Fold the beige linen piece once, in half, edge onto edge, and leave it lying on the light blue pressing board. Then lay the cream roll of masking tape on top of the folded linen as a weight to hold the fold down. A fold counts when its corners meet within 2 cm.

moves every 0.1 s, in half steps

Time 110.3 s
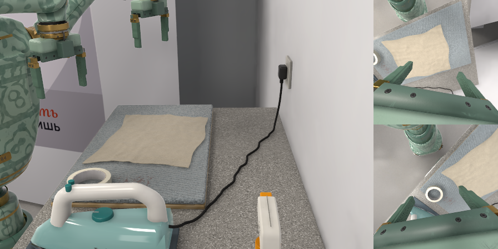C521 R423572491500600500562500579110e365517447 L472559569501600500562499579110e426510625

R498500500500500500496 L498500500500500500496
R500504502500504500500 L496504504500504500500
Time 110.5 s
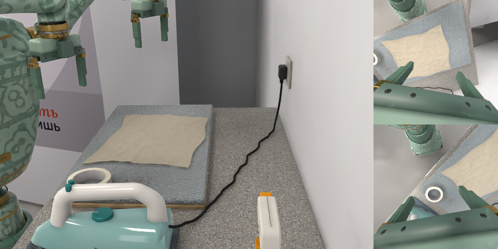C521 R422572491500600500562500579106e365517447 L472559569501600500562499578106e426510625

R500510502502510502485 L491512507498510498489
R501522506502520502500 L481528516496520498500
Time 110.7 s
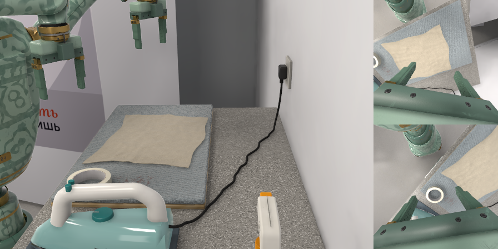C521 R423573492499600501564500577095e365518447 L472560569502600500565499576095e426512626

R503536510504532504485 L470548525496530496485
R505548514506540505500 L463562533494540495500
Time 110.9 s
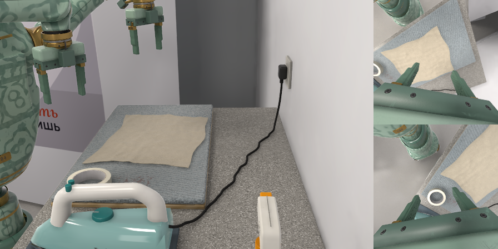C521 R423578493497600503575500566080e367520447 L468567573503600497575499566080e426519632

R507556515508546505500 L459570537492546495500e478590564
R507560515508550505485 L455576536492550495485e451556556
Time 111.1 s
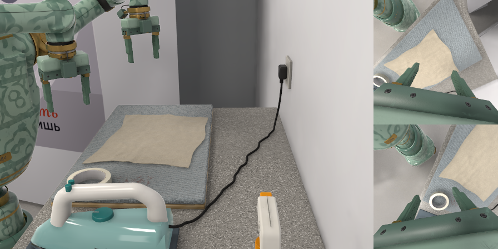C521 R424583494497600505583500555080e369525446 L465573576504600494583500556080e424530640

R505560512508552505500 L451578538492552495500e431530550
R503562514510552503486 L449578538492552497486
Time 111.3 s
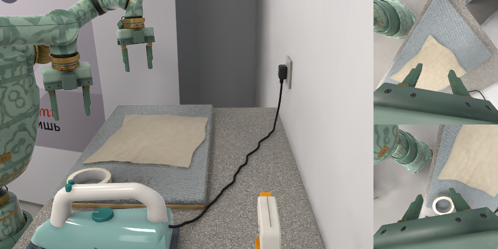C521 R425591496496599510594500534052e371530445 L458584581505599490594499534052e417533645

R505562514510552501500 L451580538490552499500
R507564515510550501487 L455584536490550499487
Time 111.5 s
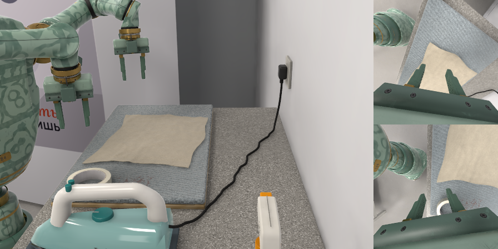C521 R425598498498599514599500515039e372535443 L453593585502599485599500515039e410536650

R507566515508548501500 L457586532492546499500
R505564514508542501493 L462584527494542499493
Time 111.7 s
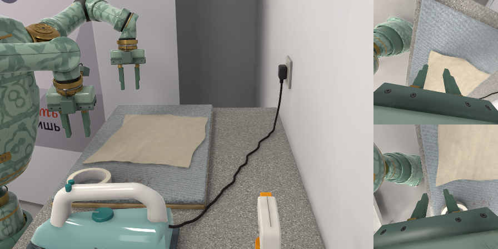C521 R426604499499599517600500502038e372541442 L450600587501598483600500502038e403539652

R503558512506534499500 L468578519494534501500e475528512
R501546510504524498497 L477562514496524502500e483522509
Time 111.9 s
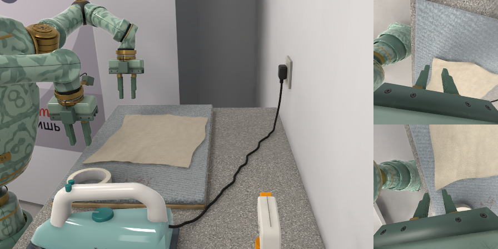C521 R426612501502598519599500486028e373546441 L446611590497598480599500486031e400542654

R501530506504514498500 L485540509498514500500e492514503
R502516502502508500500 L492520505500508500500
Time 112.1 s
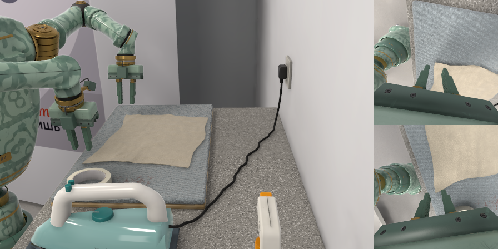C521 R427614501504598521598500482028e373549440 L445614591496598480598500482031e399544654

R500506500500504500500 L496508502500504500500
L498502502500502500497
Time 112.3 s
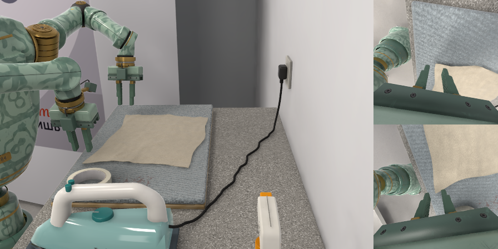C521 R427615501504598520598500481028e373549441 L444615591496598479598500480031e399544654

hold
R498498500
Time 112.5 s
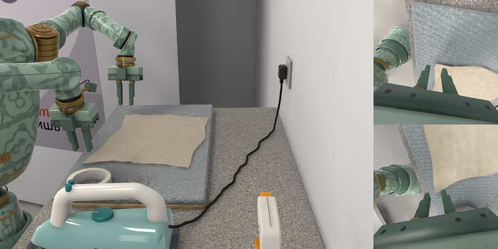C521 R427615501504598520598500481028e373549441 L444615591496598480598500480028e399544654

hold
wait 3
R499506506 L501506492
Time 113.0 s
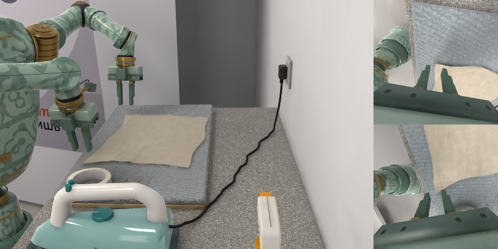C521 R427615501504598520598500481028e373549440 L444615591496598480598500480028e399544654

R501514512 L501512486
R503524516 L500520480
